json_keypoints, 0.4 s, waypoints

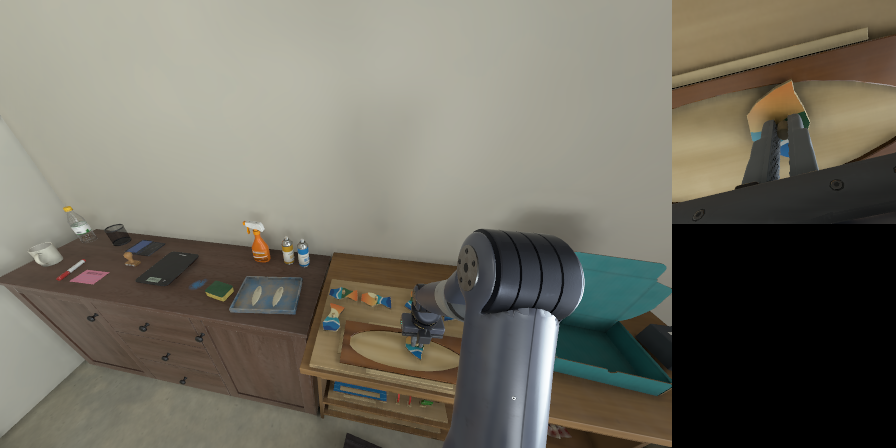R 475 -3 47, 8 -5 -100, 7 -100 6, 11. Base. Camera 30 170 732, 84 16 -52, 19 -98 0
{"arm": {"points": [465.1, 3.1, 166.8, 473.6, 11.9, 46.5, 475.8, -18.7, 48.3]}, "base": [0.0, 0.0, 0.000]}

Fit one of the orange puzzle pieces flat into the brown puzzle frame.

{"arm": {"points": [463.6, 25.0, 197.3, 471.1, 29.0, 77.2, 472.9, 9.1, 78.3]}, "base": [-0.1, 0.0, 0.000]}
